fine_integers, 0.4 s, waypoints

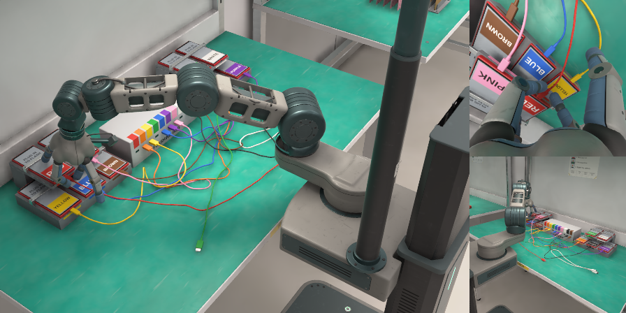R 679 346 100, 18 3 -98, 1 100 4, 14, tips 0 -15 157, 98 0 155, 0 18 157, -99 0 155. Base. Camera -370 1106 1201, 44 -62 -64, -82 -58 0
67870,34637,9991,150,29596,519,1394,0,-1479,15689,9795,0,15540,0,1815,15721,-9881,0,15513,0,0,0

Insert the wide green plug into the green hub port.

64003,34540,12513,144,29600,524,2564,0,-2194,15694,11831,0,14268,0,2190,15737,-11975,0,14138,-19,0,10
